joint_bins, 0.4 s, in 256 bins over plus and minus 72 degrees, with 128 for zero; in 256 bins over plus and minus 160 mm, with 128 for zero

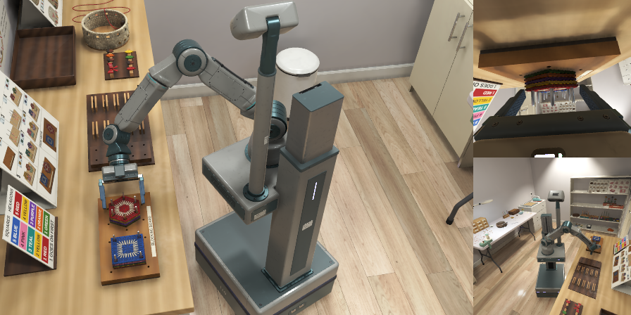R joints -55 41 22 99 60 55 53, 57 578 63, -80 34 -50, -39 -92 1, 110. Torso joints 389. Base. Camera -1066 977 1458, 56 -42 -71, -56 -82 4

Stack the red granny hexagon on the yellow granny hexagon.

129 119 125 127 126 137 136 255 129 128 128 128
